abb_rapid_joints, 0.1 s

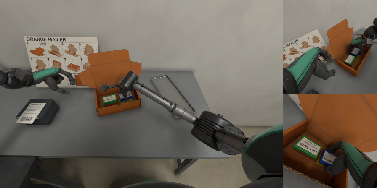R joints 37 16 -46 83 11 -70 42, 566 -59 894, 1 0 -100, 100 3 1, 49, tips 15 16 125, 24 79 125, 6 80 125, -10 43 56, -22 42 51. L joints 41 53 -39 97 82 -50 1, 544 173 1040, 2 -39 -92, -87 45 -21, 32, tips 15 -23 125, 24 -70 125, 6 -71 125, -10 -40 66, -22 -39 59. Torso joints 358. Base. Head -16 46. Camera 91 -22 1415, 65 -19 -74, -27 -96 1
T_ROB_R: MoveAbsJ [37.3,15.8,-45.5,83.4,10.9,-70.4,42.1], vmax, fine, tool0;
T_ROB_R: g_MoveTo 49.1;
T_ROB_R: Set_thumb [14.6,15.7,124.5];
T_ROB_R: Set_index [23.6,79.1,125.5];
T_ROB_R: Set_middle [6.1,80.5,125.0];
T_ROB_R: Set_ring [-9.9,43.0,55.6];
T_ROB_R: Set_little [-21.8,41.6,50.9];
T_ROB_L: MoveAbsJ [41.3,52.8,-38.6,97.3,82.0,-50.3,0.9], vmax, fine, tool0;
T_ROB_L: g_MoveTo 32.0;
T_ROB_L: Set_thumb [15.2,-23.2,124.5];
T_ROB_L: Set_index [23.8,-69.8,124.9];
T_ROB_L: Set_middle [6.5,-70.6,125.2];
T_ROB_L: Set_ring [-9.7,-40.2,65.9];
T_ROB_L: Set_little [-21.6,-38.7,59.4];
Set_torso [357.7];
Set_base [0.0,0.0,0.0];
Set_head [-15.5,45.7];

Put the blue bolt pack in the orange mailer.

T_ROB_R: MoveAbsJ [37.2,15.8,-45.5,83.6,10.9,-70.5,42.2], vmax, fine, tool0;
T_ROB_R: g_MoveTo 54.7;
T_ROB_R: Set_thumb [14.6,12.6,124.5];
T_ROB_R: Set_index [23.6,81.7,125.5];
T_ROB_R: Set_middle [6.1,83.1,125.0];
T_ROB_R: Set_ring [-10.3,42.5,55.6];
T_ROB_R: Set_little [-21.4,41.6,50.9];
T_ROB_L: g_MoveTo 31.6;
T_ROB_L: Set_thumb [15.3,-23.3,124.6];
T_ROB_L: Set_index [23.7,-69.9,124.9];
T_ROB_L: Set_middle [6.0,-70.8,125.3];
T_ROB_L: Set_ring [-9.8,-40.1,65.7];
T_ROB_L: Set_little [-21.2,-39.2,59.1];
Set_base [-0.1,0.1,0.0];
